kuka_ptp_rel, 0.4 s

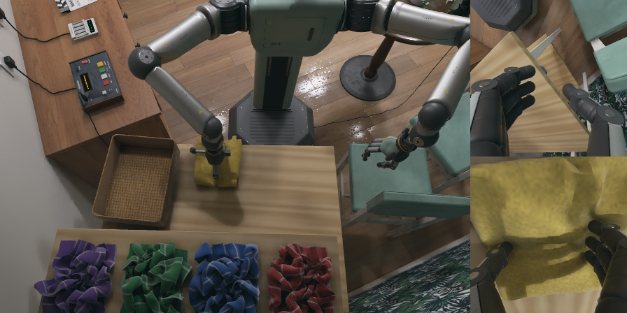R joints 106 47 -126 110 -64 3 -29, 487 -275 768, 0 0 -100, -100 2 0, 97, tips 0 -58 145, 23 58 146, 0 57 147, -23 58 146. L joints 122 55 -125 101 -70 28 4, 516 307 901, -5 -25 -97, 64 73 -23, 36, tips 0 28 145, 23 -26 146, 0 -26 147, -23 -26 146. Torso joints 632. Base. Camera 958 -164 2008, -38 -3 -93, -2 100 -3

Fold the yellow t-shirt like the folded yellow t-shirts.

R: PTP_REL {A1 4.99, A2 1.48, A3 2.54, A4 2.75, A5 -5.01, A6 3.60, A7 1.79}
R: GRIP(97.2)
R: SET_index({index_x 0.0, index_y -2.8, index_z 1.2})
R: SET_ring({ring_x 0.0, ring_y -0.5, ring_z 1.2})
L: GRIP(36.1)
